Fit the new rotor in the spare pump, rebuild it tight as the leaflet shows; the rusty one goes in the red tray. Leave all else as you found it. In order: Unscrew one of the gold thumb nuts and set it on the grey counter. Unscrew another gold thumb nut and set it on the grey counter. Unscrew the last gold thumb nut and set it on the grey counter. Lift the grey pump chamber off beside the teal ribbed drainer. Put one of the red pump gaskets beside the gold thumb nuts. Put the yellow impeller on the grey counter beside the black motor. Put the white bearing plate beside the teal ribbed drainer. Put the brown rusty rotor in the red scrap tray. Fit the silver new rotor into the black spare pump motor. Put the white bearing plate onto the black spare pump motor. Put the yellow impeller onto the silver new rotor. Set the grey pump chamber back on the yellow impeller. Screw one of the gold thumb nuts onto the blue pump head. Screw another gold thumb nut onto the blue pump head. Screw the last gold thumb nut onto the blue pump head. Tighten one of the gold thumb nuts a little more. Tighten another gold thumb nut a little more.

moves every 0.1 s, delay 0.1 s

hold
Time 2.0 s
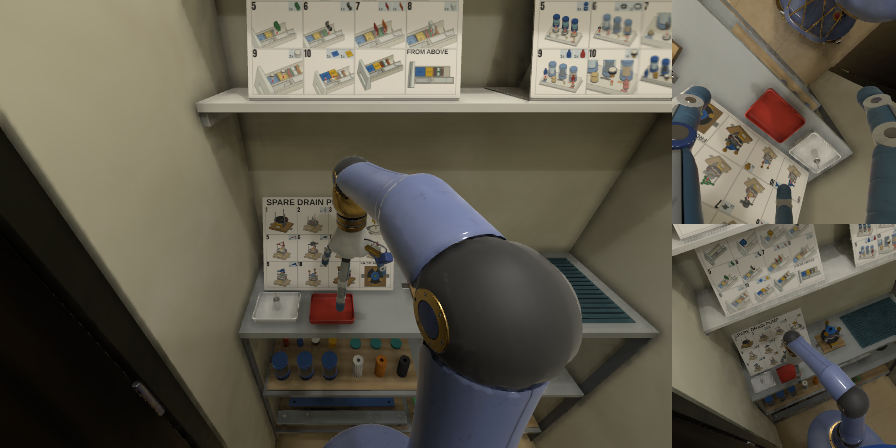C533 R506610358500600500404500473142t500418647i571541647m429541647e525536281 E485534

E502510
E507534
E512562
E515578
E514572
hold
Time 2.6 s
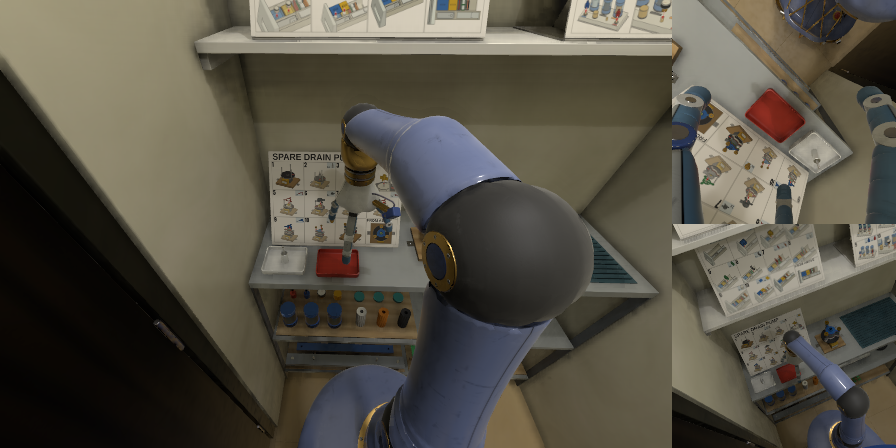C545 R511606360500600500403500477142t500418647i571541647m429541647e527532282 E488545

hold
hold
hold
hold
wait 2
B501498498
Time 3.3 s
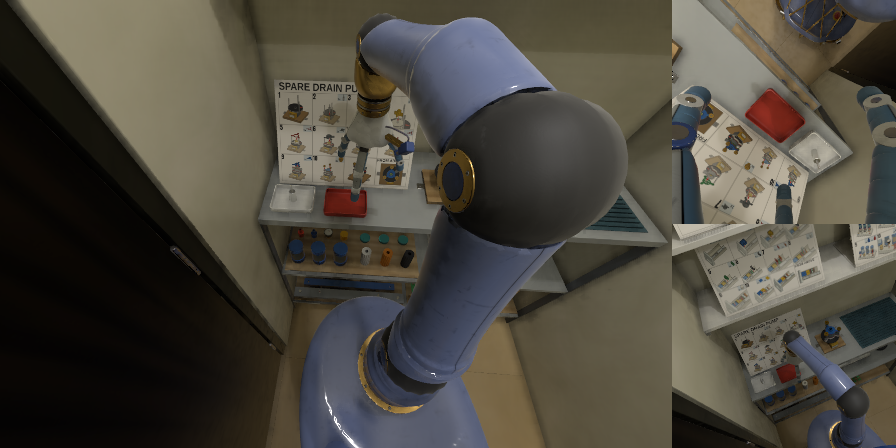C554 R515603362500600500402500480142t500418647i571541647m429541647e528530283 E489555

B504490487
B509476470
B513462453
B516452441
B517447435
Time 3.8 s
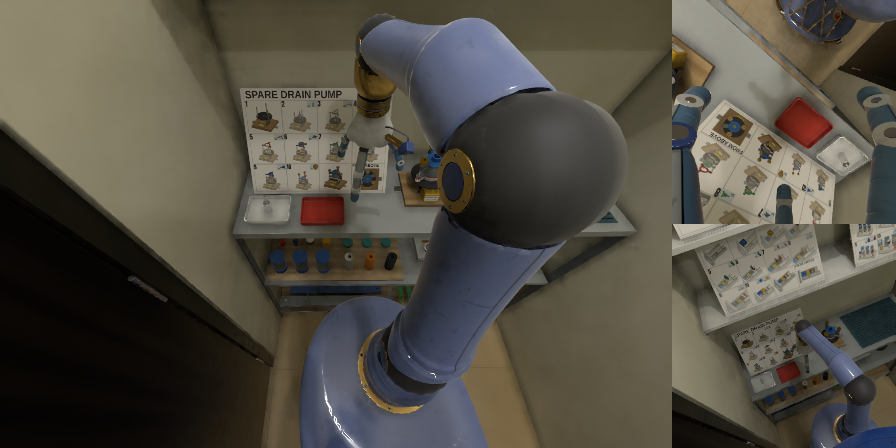C554 R515603362500600500402500480142t500418647i571541647m429541647e526530281 E489555

B517447435
B515455444
B513465456
B508480475
hold
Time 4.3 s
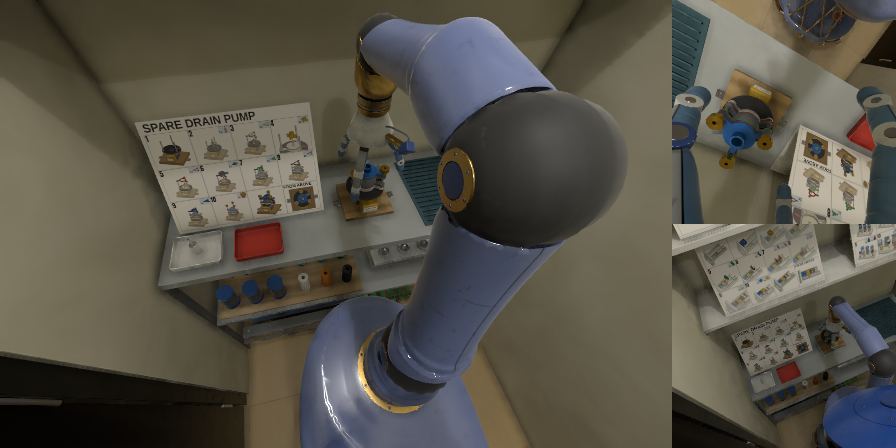C554 R515603362500600500402500480142t500418647i571541647m429541647e527530282 E489555

hold
hold
hold
hold
hold
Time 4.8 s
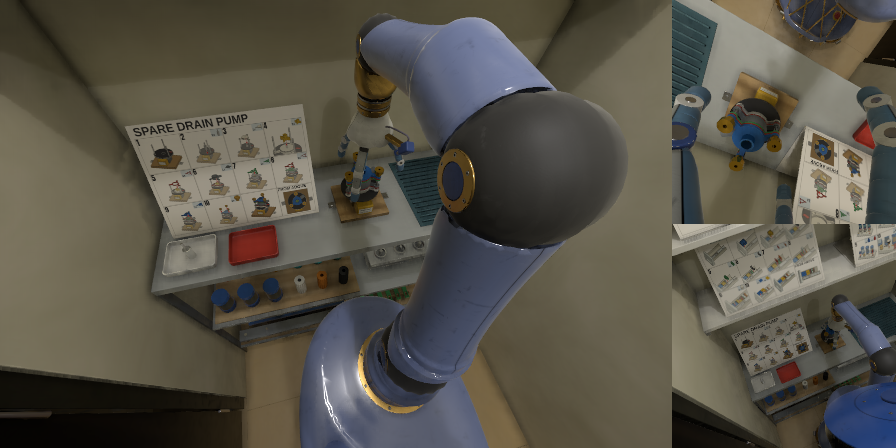C554 R515603362500600500402500480142t500418647i571541647m429541647e528530283 E489555

hold
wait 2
R500501500e500495501
Re500490502
Re500485502
Re500484503
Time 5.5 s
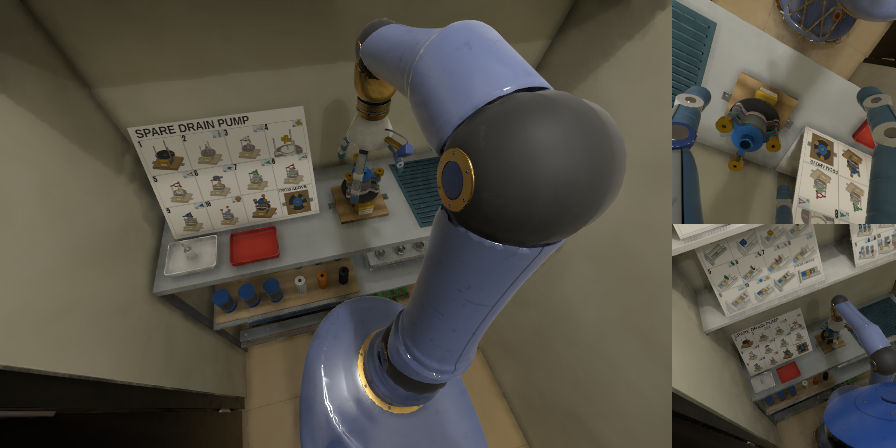C554 R515605362500600500402500480142t500418647i571541647m429541647e528530284 E489555

Re500483503
Re499484503
R500499500e499487502
Re500492501
hold
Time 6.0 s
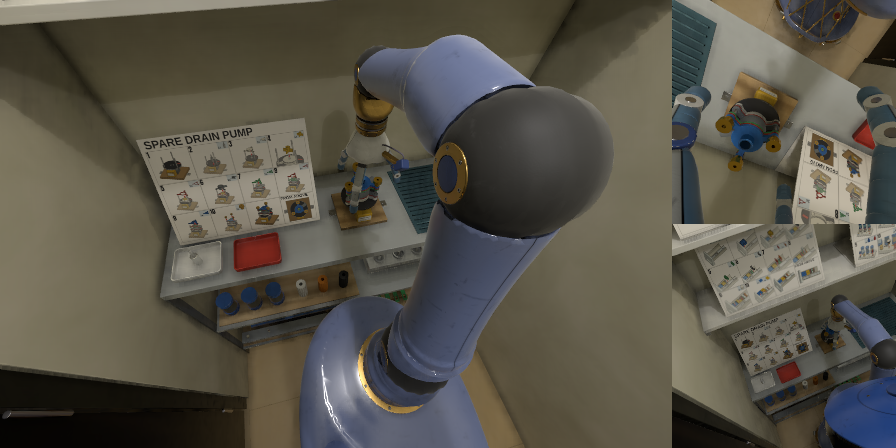C554 R515613362500600500402500480142t500418647i571541647m429541647e528530285 E489555

hold
hold
hold
R502500504500523500500t500504500i497498500m503498500
R504501507500546500500t500509500i492495500m508495500
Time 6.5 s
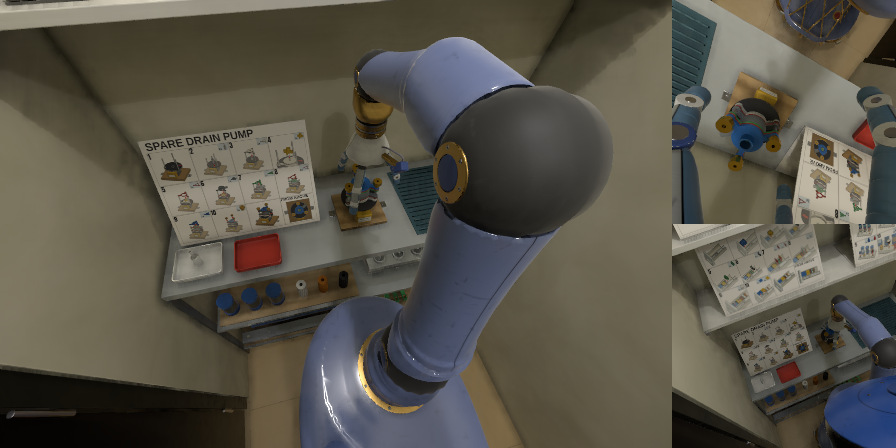C554 R515614362500600500402500482142t500418647i571541647m429541647e528530285 E489555

R506502509500557500500t500512500i490494500m510494500
R506502509500558500500t500510500i491495500m509495500
R505502509500558500500t500508500i491495500m509495500
R505503510500558500500t500506500i491495500m509495500
R505503509500557500500t500505500i491495500m509495500
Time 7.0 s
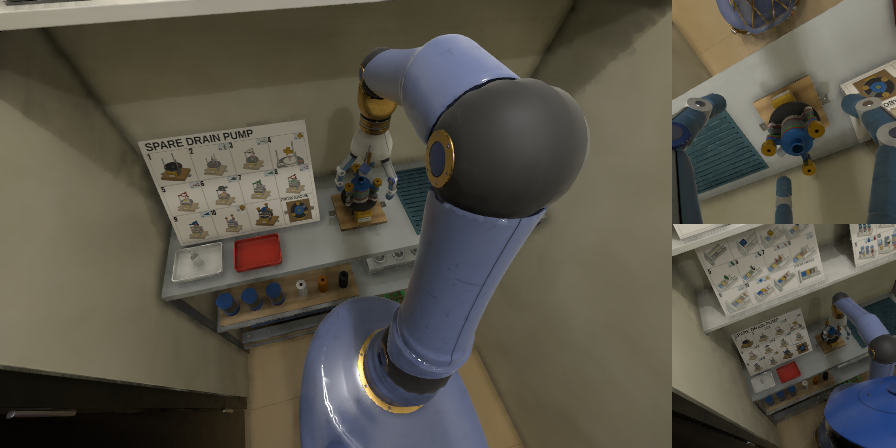C554 R517615366500600500433500575116t500433647i557533647m443533647e528531289 E489555

R506503509501559500500t500506500i491495500m509495500
R506502509501558500500t500507500i491495500m509495500
R506502509500557500500t500507500i490495500m510494500
R505503509500558500500t500508500i490494500m510494500
R505504509500558500500t500508500i490494500m510494500
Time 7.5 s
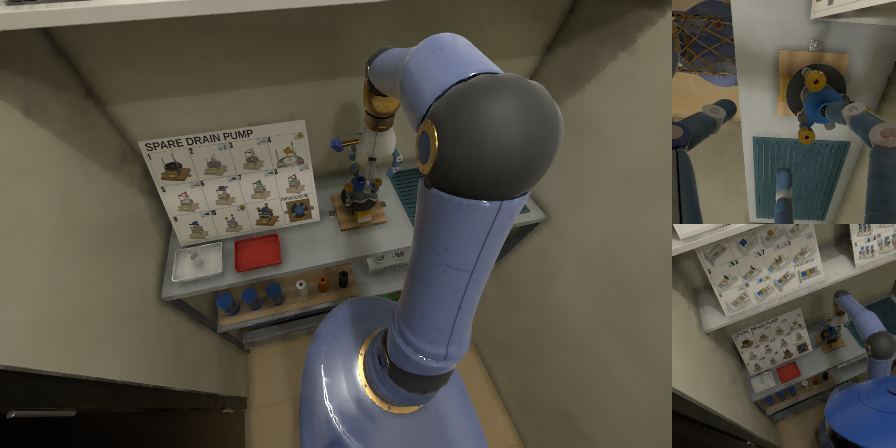C554 R520616371500600499532501595089t500443647i544526647m456525647e527532294 E489555

R505504509501558500500t500508500i490494500m510494500
R505504509501558499500t500508500i489494500m511494500
R505504509500557499500t500509500i489494500m511494500
R505504509500557500500t500512500i489493500m511494500
R506504510501557500500t500512500i495497500m505497500
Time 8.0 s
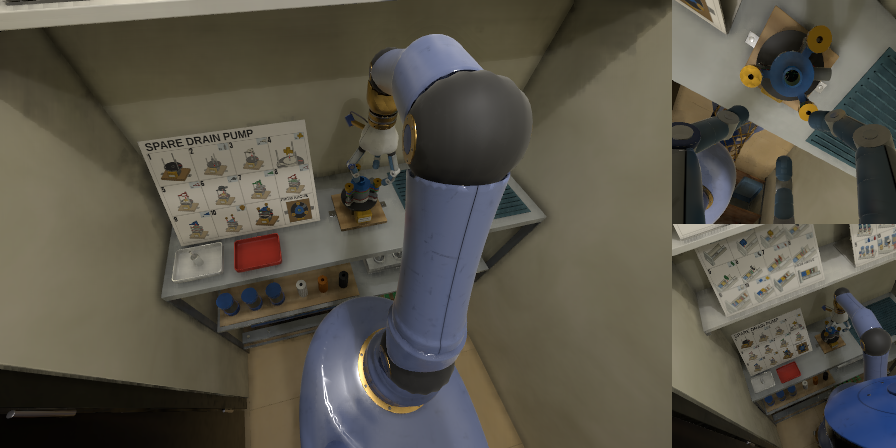C554 R523619376500600499598500520058t500456647i529517647m471517647e525534299 E489555

R506505509501558500500t500513499i495497499m505497499
R505506509501559500500t500510499i498499499m502499499
R505505509501558499500t500502499i495497498m505497498
R505505509501558499500t500501500i499499500m501499500
R505506509501555500500
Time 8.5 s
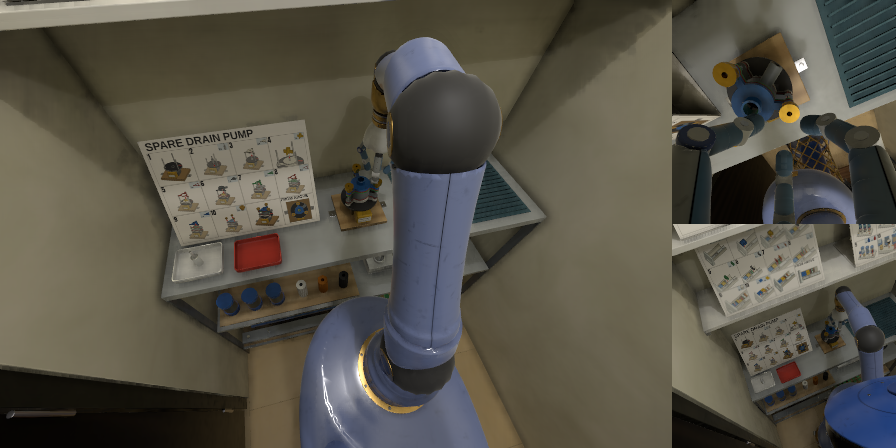C554 R525621381500600500566500425038t500469646i522513646m478513646e522536304 E489555

R504505507500544500500t500503500i499500500m501500500
R503503505500533500500t500501500i500501500m499500500
R503503504500527500500i499500500m501500500
R503504503500525500500t500501500i498499500m502499500e482505505
R502502503501519499500i501500500m499500500e473507505
